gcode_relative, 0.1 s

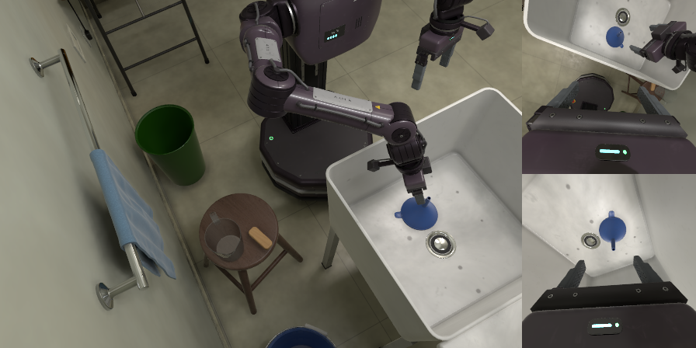R 578 -32 799, 17 30 -94, -91 42 -3, 90. L 405 78 1013, 17 -10 -98, 28 -95 15, 110. Camera 864 -534 1823, -45 13 -88, 45 89 -10

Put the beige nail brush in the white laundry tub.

T1 G91 G1 X-4.1 Y-13.0 Z19.8 A0.3 B-0.7 C-1.7 S89.5
T2 G91 G1 X0.0 Y-0.3 Z0.0
